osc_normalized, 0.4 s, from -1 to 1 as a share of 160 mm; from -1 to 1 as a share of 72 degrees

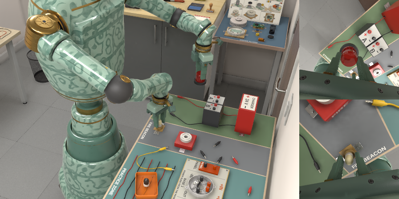R 352 34 33, -1 0 -100, -26 -97 0, 30. L 438 245 189, 0 1 -100, 72 -69 0, 40. Base. Camera 881 -988 1046, -39 69 -61, 87 49 0

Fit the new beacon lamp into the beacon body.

[0.004, 0.002, -0.004, 0.000, 0.000, 0.000, 1.00, 0.000, 0.000, 0.000, 0.000, 0.000, 0.000, 0.35, 0.000, 0.000, 0.000]
